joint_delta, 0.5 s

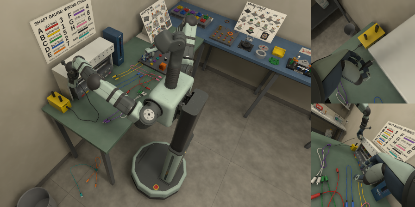R joints 161 37 -42 118 -53 -33 -66, 392 -301 1102, 4 42 -91, 67 66 33, 14, tips 13 21 105, 13 58 105, 6 36 62, -8 34 55. L joints 116 10 44 54 57 -37 62, 659 146 1079, 29 -63 -72, 2 -75 66, 3, tips 16 -28 90, 16 -49 92, 5 -38 53, -8 -36 47. Torso joints 808. Base. Camera -221 718 2106, 27 -56 -79, -85 -53 8

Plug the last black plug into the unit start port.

R497501504497501500502501t500500500i500501500m500500499r500500500 L480466469428491456486497t503483491i503516489m500500500r500500500 B500500500
